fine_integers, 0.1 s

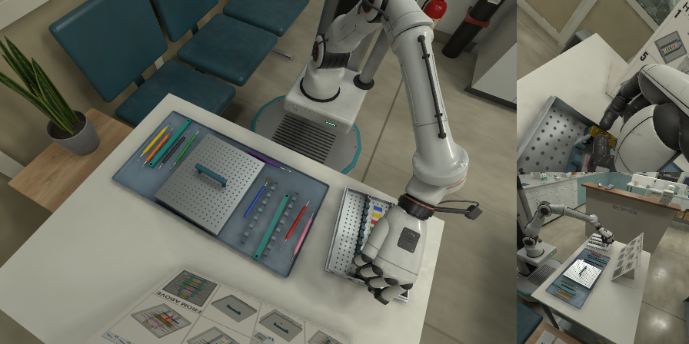R 745 347 24, 23 -8 -97, 97 7 22, 2, tips 24 50 155, 26 81 157, 9 64 89, -14 60 80, -31 59 73. Base. Camera 944 122 682, -43 -18 -88, -45 89 4
74518,34675,2397,19992,21255,1482,158,2409,4979,15454,2581,8117,15653,914,6417,8865,-1438,5998,7982,-3115,5904,7260,0,0,0

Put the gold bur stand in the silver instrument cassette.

74211,34558,2060,19984,21265,1484,6,2526,5557,15172,2674,7600,15394,916,6425,8867,-1469,6037,7935,-3045,5857,7310,0,2,2
